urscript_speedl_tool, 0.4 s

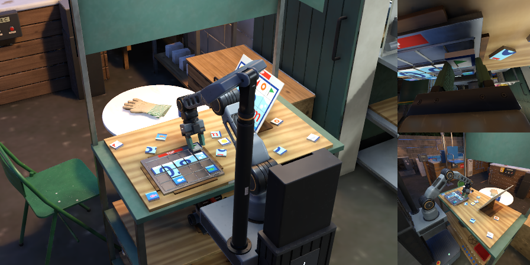R -18 1347 1851, 22 88 -42, 88 0 47, 45. Base. Camera 1419, 0 57 82, 100 1 0

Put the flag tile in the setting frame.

speedl(in_tool([0.015, -0.001, 0.034, 0.01, 0.00, 0.00]), a=5)
rq_move(158)
set_base([0.000, 0.000, 0.000])
